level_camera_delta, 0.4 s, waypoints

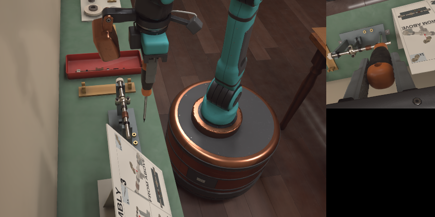R 5 481 528, -1 100 0, 20 0 -98, 31. Camera 1684, 6 75 66, 100 -8 0

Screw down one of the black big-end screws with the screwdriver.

R480506538500451499469
